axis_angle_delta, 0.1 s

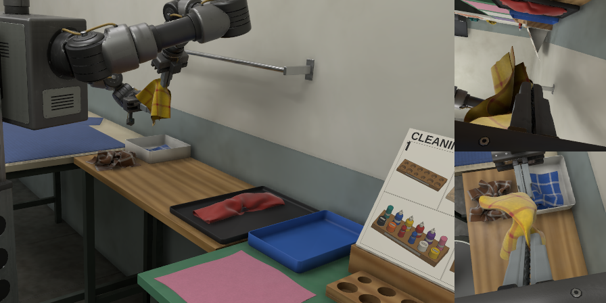R 530 -100 324, 30 46 -83, 94 -29 18, 4. L 585 5 205, -28 -95 -10, 95 -29 8, 1. Base. Camera -818 -1268 598, 80 54 -27, 57 -82 5

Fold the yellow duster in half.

right position: 0.0 0.0 0.0; rotation: 0.49 0.67 0.56 0.1; gripper: 0.0
left position: 0.0 0.0 0.0; gripper: 0.0
base: 0.0 0.0 -0.2
